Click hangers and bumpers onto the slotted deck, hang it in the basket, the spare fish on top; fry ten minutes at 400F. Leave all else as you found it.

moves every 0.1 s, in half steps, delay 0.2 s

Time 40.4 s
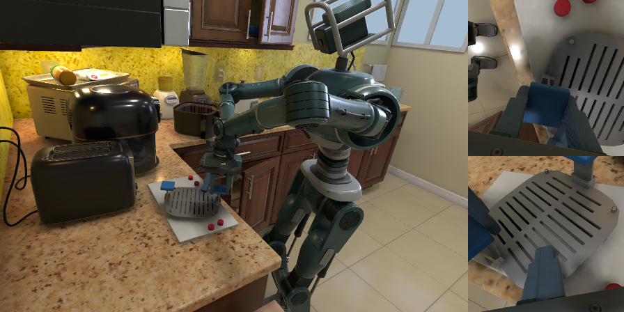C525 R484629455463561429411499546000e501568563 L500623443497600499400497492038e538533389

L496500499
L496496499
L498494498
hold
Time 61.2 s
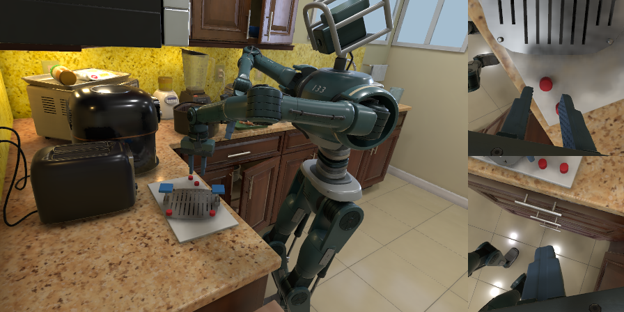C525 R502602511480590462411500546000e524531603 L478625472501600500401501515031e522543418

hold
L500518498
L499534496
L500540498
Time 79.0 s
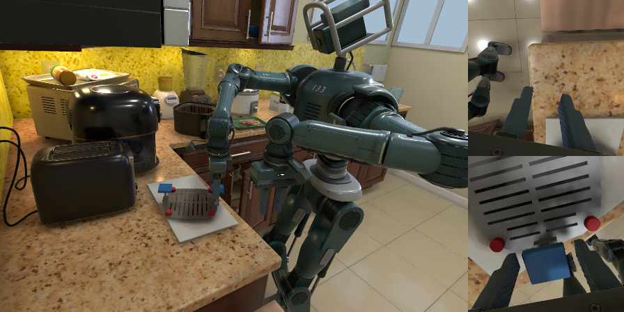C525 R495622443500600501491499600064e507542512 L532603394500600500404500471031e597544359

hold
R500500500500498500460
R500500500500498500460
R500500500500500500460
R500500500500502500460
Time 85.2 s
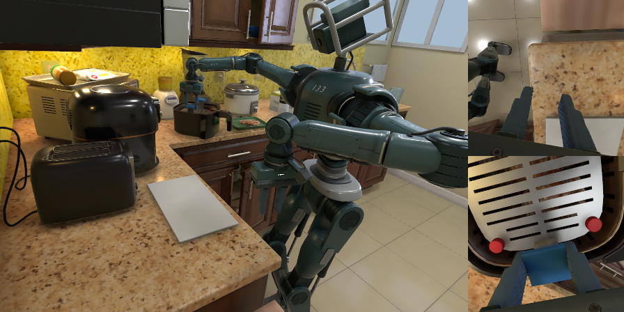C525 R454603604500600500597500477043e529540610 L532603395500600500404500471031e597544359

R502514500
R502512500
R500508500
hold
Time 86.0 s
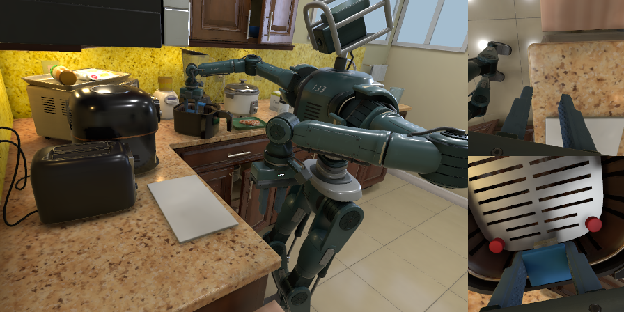C525 R455607604500600500597500477046e528541609 L532603394500600500404500471031e597544359

hold
hold
hold
R500472500
R502444502
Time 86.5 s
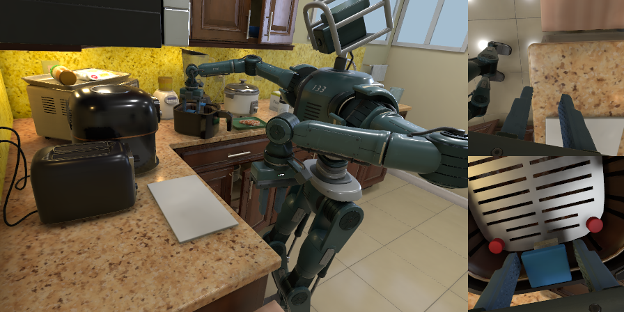C525 R455608604500600500597500477062e528541609 L532603394500600500404500471031e597544359

R514436508500498500500
R532446519500494500500
R557464534500488500500
R578480549500484500500
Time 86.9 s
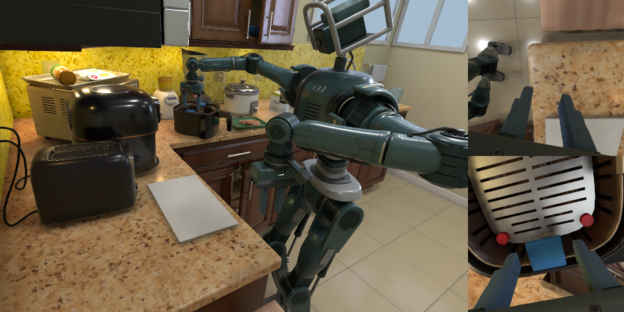C525 R457597605500600500598500478062e533539612 L532603394500600500404500471031e597544359

R589492555500482500500
R592496556500482498500
R592498556500482498500
R591500554500482500500
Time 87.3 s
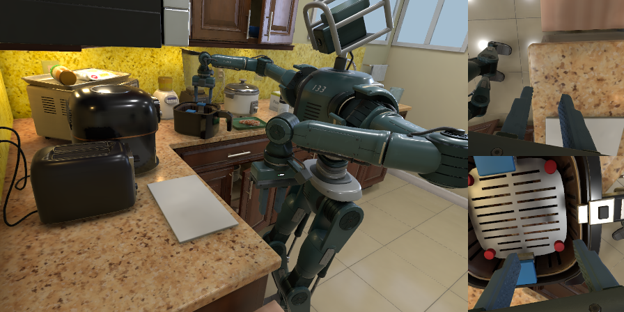C525 R474593616499600500599501490062e551547622 L532603395500600500404500471031e597544359

R594504556500482500500e582562513
R592506556502482498500e572562505
R589508555502482498500e573546501
R591508554500482498500e575526498
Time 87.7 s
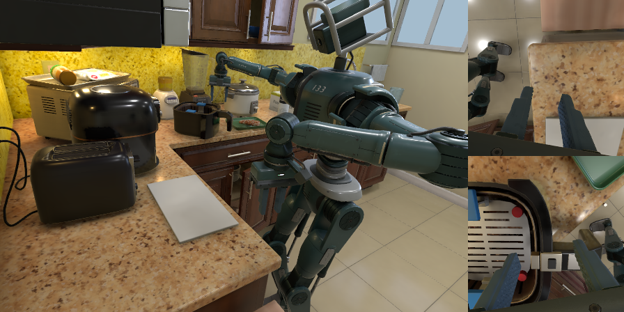C525 R494593628499600500600501503062e568560625 L532603395500600500404500471031e597544359

R591506554500482498500e581504497
R584506550500482500500e577488496
R569506542500486498500e564480494
R550504531500490498500e548482493
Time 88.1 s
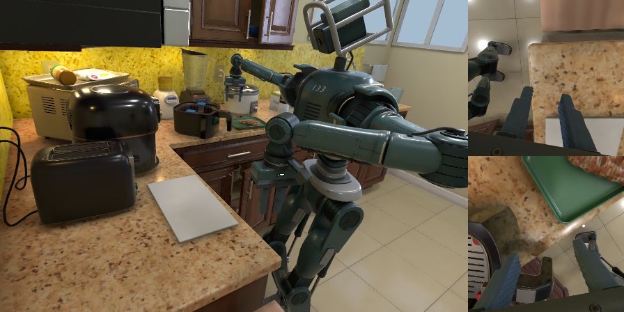C525 R514595639500600500599500517062e586562624 L532603395500600500404500471031e597544359

R528502517e524484498
R509500506502498500500e512496498
R500500500
R498500498500500500500
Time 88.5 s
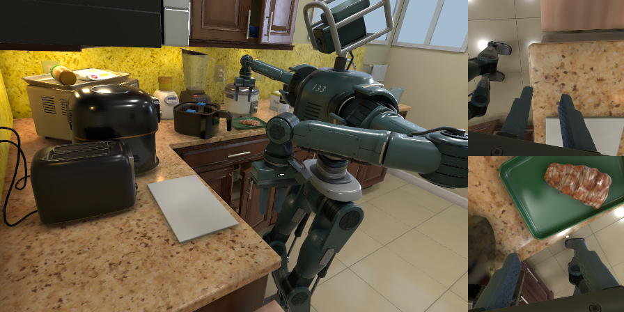C525 R523595645500600500597500523062e592559624 L532603395500600500404500471031e597544359

hold
R500500500
R511510504500492500524e514494497
R528526511500480500500e530484495
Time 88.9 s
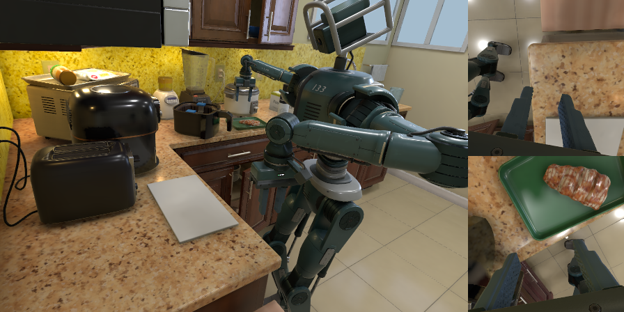C525 R523595645500600500597500524062e592559624 L532603395500600500404500471031e597543359

R541534515500470500500
R548538516500466500500
R548540518500466500500
R548540518500466500500
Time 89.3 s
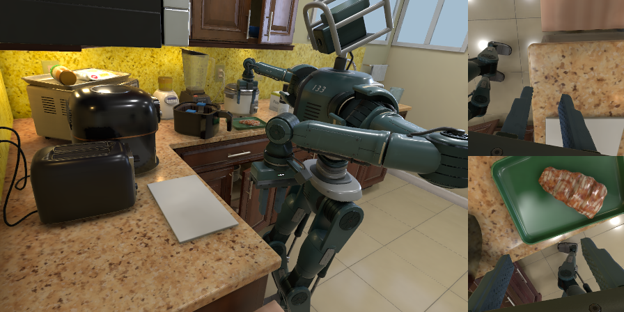C525 R529600647500600500592500539086e600558622 L532603395500600500404500471031e597544359

R546540516500466500500e538514483
R548540516500466500500
R546538516500468500500
R542534517502470500500
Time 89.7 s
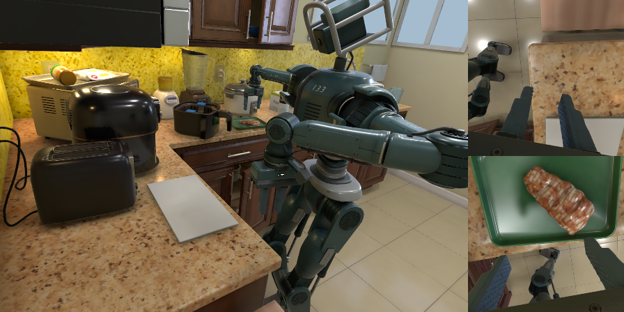C525 R540609651500600500579500562086e608560618 L532603394500600500404500471031e597544359

R528524511500478500500
R513512506500490500500
hold
hold
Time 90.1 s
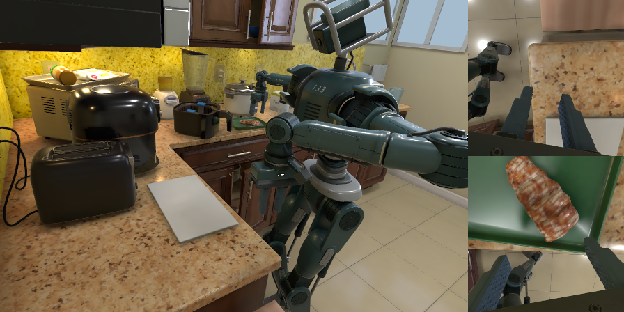C525 R547616654500600500566500575086e612560616 L532603394500600500404500471031e597544359

hold
R484518521500502500505
R469538542e455512520
R464558547500502500500e445518522
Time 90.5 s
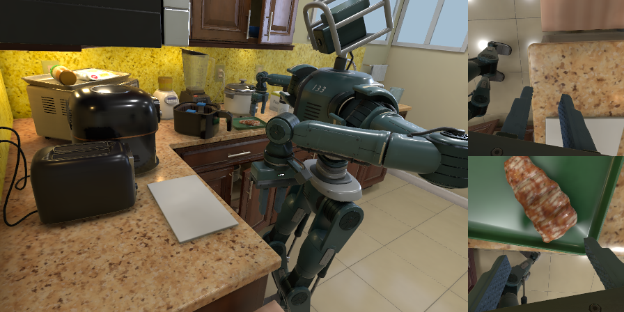C525 R546617656500600500566500575090e610560617 L532603394500600500404500471031e597544359

R471566540e452516517
R484562523e467514510
R496554509e484516503
R500530502e494508501
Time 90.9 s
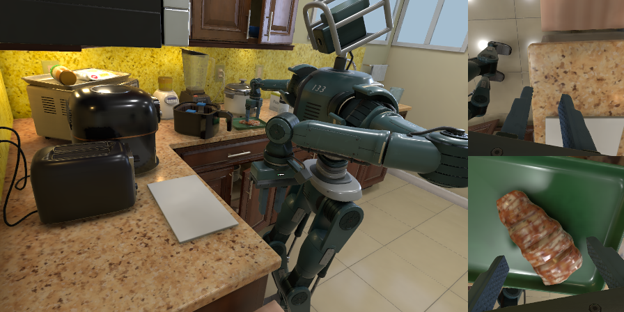C525 R540630664500600500567500575091e600564621 L532603395500600500404500471031e597544359

R500510500
hold
hold
R500500500500502500497
R500500500500502500496
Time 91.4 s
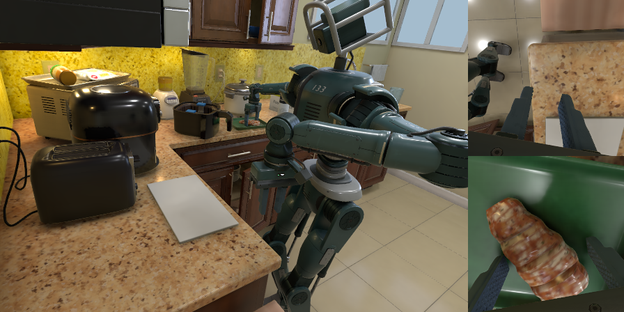C525 R540634664500600500567500575091e600565621 L532603394500600500404500471031e597544359

hold
R500500500500500500497
hold
R500500500500500500497
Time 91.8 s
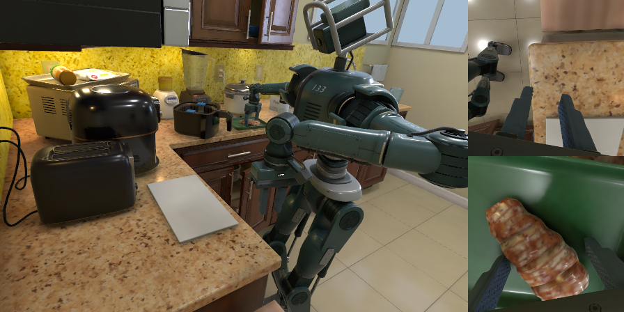C525 R540634664500600500567500574084e600565621 L532603394500600500404500471031e597544359

hold
R500500500500500500497
hold
R500500500500500500497
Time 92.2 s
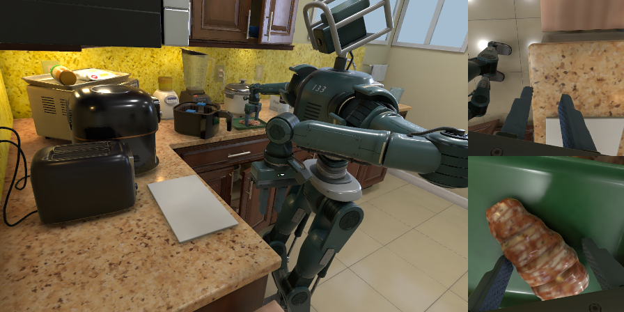C525 R540634664500600500567500574078e600565621 L532603394500600500404500471031e597544359

hold
R500500500500500500497
hold
R502500500500500500497
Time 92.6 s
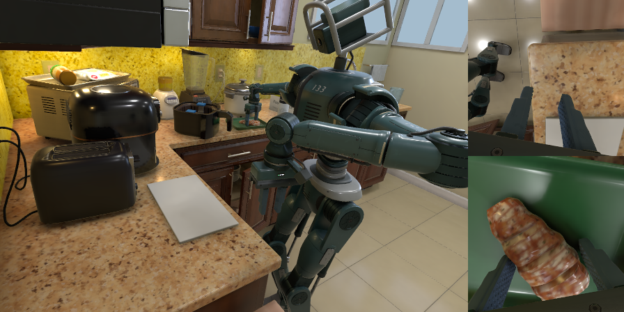C525 R540634664500600500567500574072e600565621 L532603394500600500404500471031e597544359

hold
R500500500500500500497
hold
R500500500500500500497
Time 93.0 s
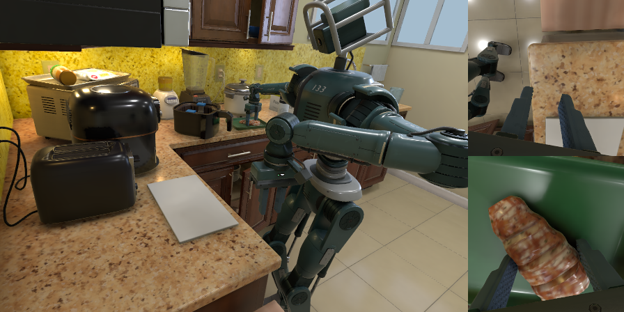C525 R540634664500600500567500574066e600565621 L532603394500600500404500471031e597544359

hold
R500500500500500500497
hold
R500500500500500500497
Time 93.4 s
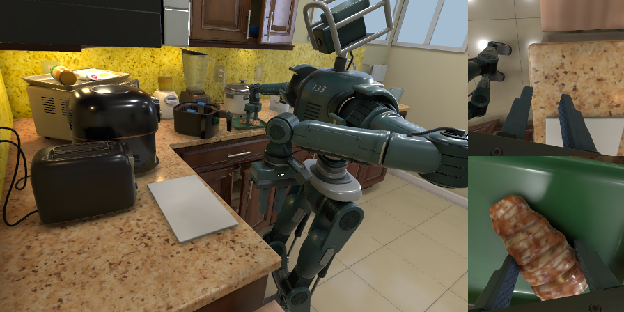C525 R540634664500600500567500574061e600565621 L532603394500600500404500471031e597544359

hold
hold
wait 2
R500486500500500500497
R500468500500500500496
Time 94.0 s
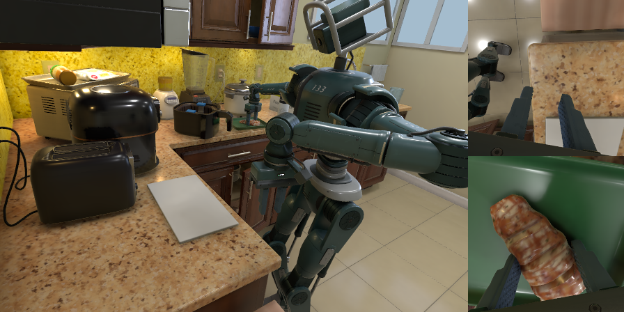C525 R540634664500600500567500574058e600565621 L532603394500600500404500471031e597544359

R495444497
R489424494e502486502
R480410489e493486505
R475406486e485480509
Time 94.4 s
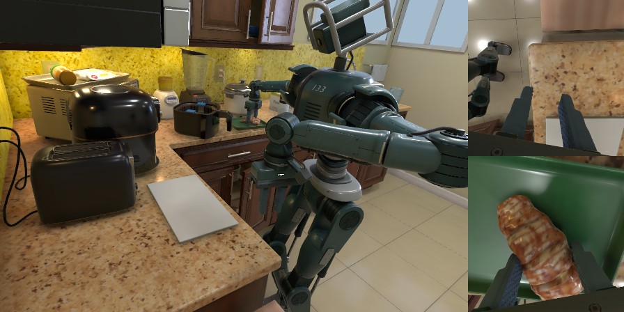C525 R540626664500600500567500574055e601562621 L532603395500600500404500471031e597544359

R468406483e479478510
R464410480
R451422475e466468512
R435438467500500498500e450466515
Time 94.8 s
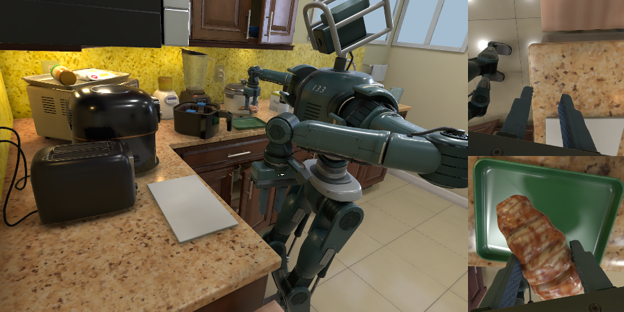C525 R534605660500600500567500574055e597557622 L532603395500600500404500471031e597544359

R421460460e441482513
R414480455
R412490453
R410494453
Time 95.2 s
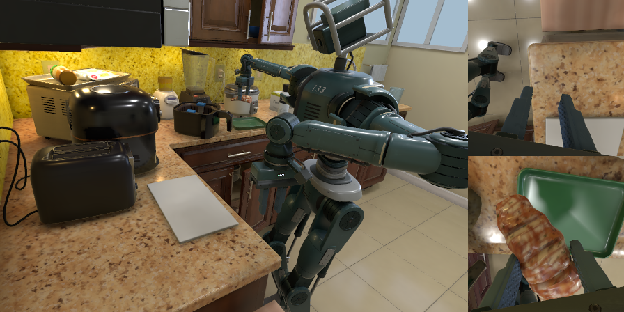C525 R519594653500600500567500574055e585552625 L532603394500600500404500471031e597543359

R410496455
R410496453
R410496453
R410496453
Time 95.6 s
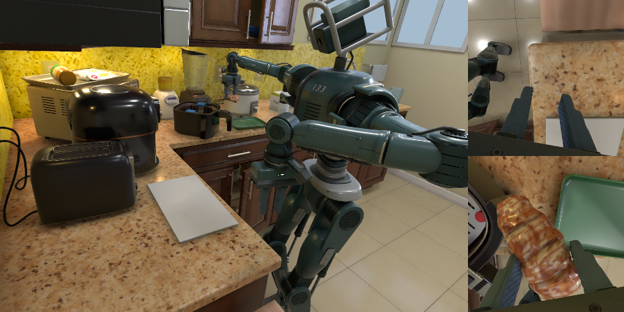C525 R499593643501600500567499574055e569550626 L532603395500600500404500471031e597543359

R410496453
R412496453
R412496455
R415496457e421488466 Le500500502
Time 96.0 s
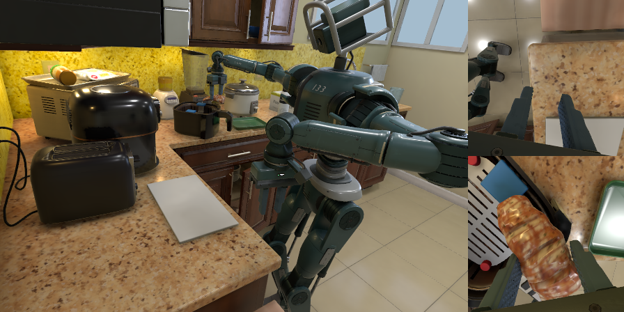C525 R480592633501600500567500574055e550549622 L532603395500600500404500471031e597543359

R428496462
R444492472
R471498485
R491500496
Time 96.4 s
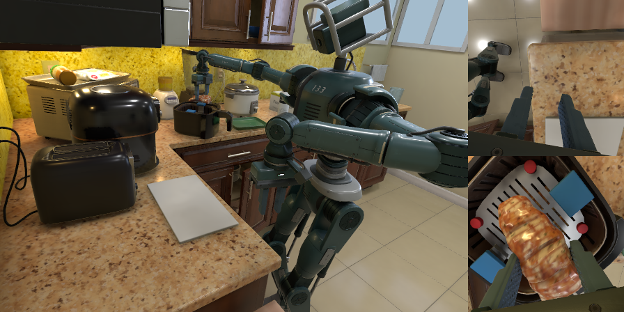C525 R463592624501600500567500574055e535547614 L532603394500600500404500471031e597543359

hold
hold
R502524498
R504548497
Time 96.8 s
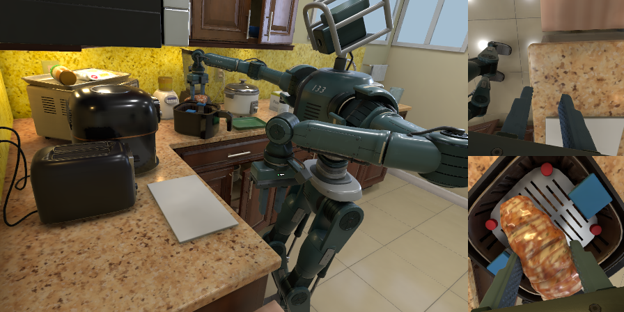C525 R460592623500600500567500574055e534547614 L532603395500600500404500471031e597543359

R506556499
R504554499
R500554498
R500554498
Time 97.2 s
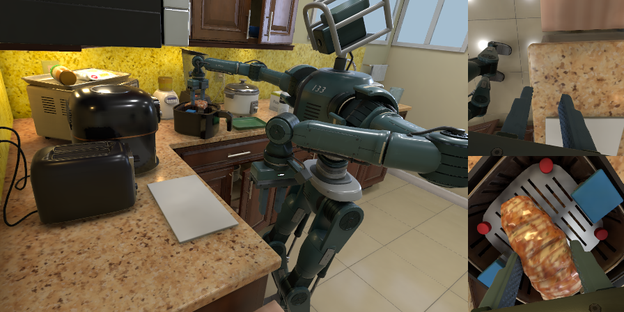C525 R461601622501600500567499574055e535550615 L532603395500600500404500471031e597543359

R500550498
R500542500
R500524500
hold
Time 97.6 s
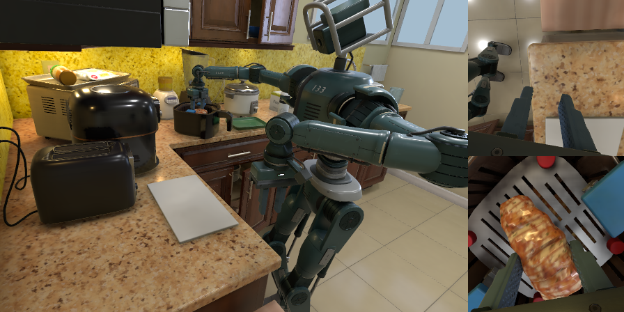C525 R461613622500600500567500574055e535553615 L532603395500600500404500471031e597543359

hold
hold
R500500500500500500527
hold
hold
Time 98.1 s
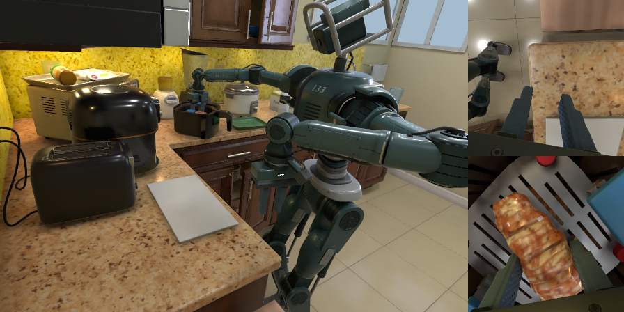C525 R461615622500600500567500574055e535553615 L532603395500600500404500471031e597543359

hold
hold
hold
hold
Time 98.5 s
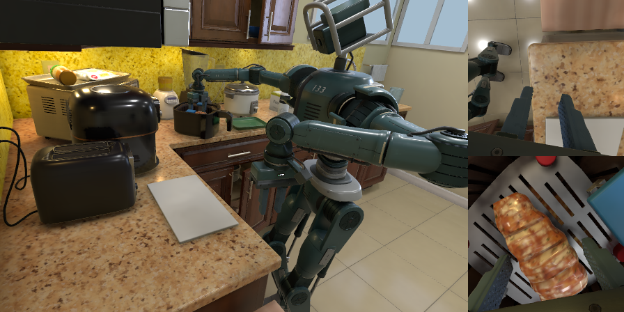C525 R461615622500600500567500574082e535553615 L532603394500600500404500471031e597543359

hold
R500464500500500500490
R504426499500498502500
R516406497504490509500
R530408495510482519500
R543428492513478524500
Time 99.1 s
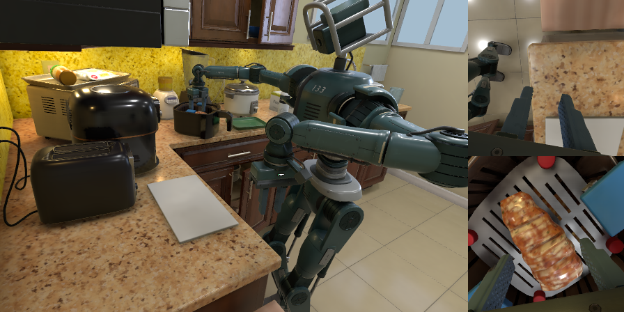C525 R462605622499600501566500575072e539550617 L532603394500600500404500471031e597543359

R559452487513476524500
R576476482513476524500
R589496477513478524500
R597508476513476524500e638516511 Le498500500
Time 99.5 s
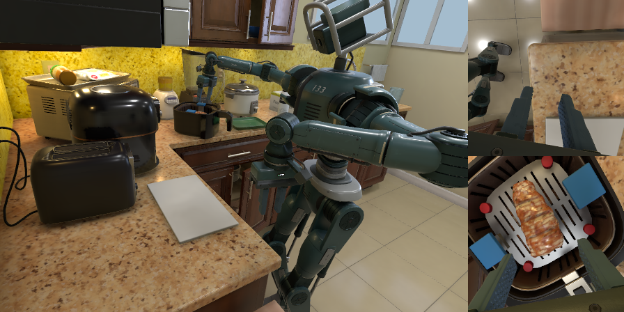C525 R472591620480598508552503585072e560550624 L532603395500600500404500471031e597543359

R599514476513476524500e646524498
R597516474511476524500
R591514475510476523500
R575512478510480519500
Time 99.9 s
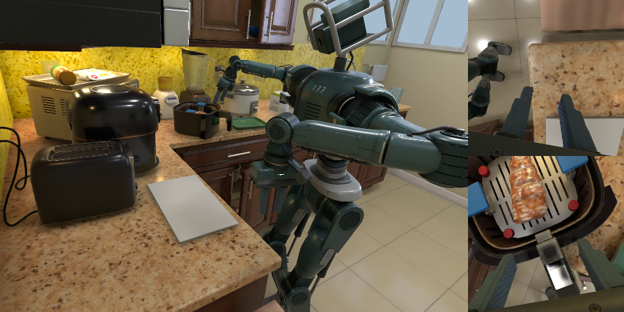C525 R493592615460591513536502593072e591554624 L532603395500600500404500471031e597543359

R556508482507486515500
R531504490503492508500e551512476
Re513512492
hold
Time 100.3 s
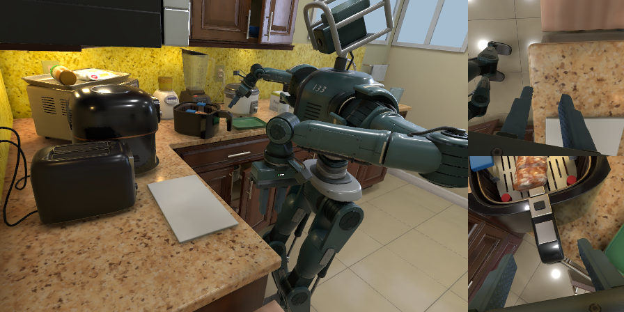C525 R508594611447584513524500597072e611557617 L532603394500600500404500471031e597543359

hold
hold
hold
R481530510500500502480
